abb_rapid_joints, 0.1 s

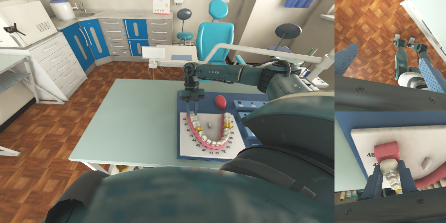R joints 69 60 -84 83 -79 97 -137, 391 -353 64, -45 17 -88, -36 -93 0, 28. L joints 157 55 -122 96 -52 112 -143, 361 321 471, 0 0 -100, 0 -100 0, 110. Torso joints 467. Base. Head -30 48. Camera 97 -39 533, 58 -33 -74, -50 -87 0
T_ROB_R: MoveAbsJ [68.5,60.3,-84.0,83.5,-79.3,96.8,-136.5], vmax, fine, tool0;
T_ROB_R: g_MoveTo 27.6;
T_ROB_L: MoveAbsJ [156.9,55.3,-122.0,95.7,-52.4,112.3,-142.5], vmax, fine, tool0;
T_ROB_L: g_MoveTo 110.0;
Set_torso [467.4];
Set_base [0.0,0.0,0.0];
Set_head [-30.1,48.1];

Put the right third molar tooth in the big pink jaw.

T_ROB_R: g_MoveTo 18.1;
Set_base [0.1,0.1,0.0];
Set_head [-29.9,48.0];
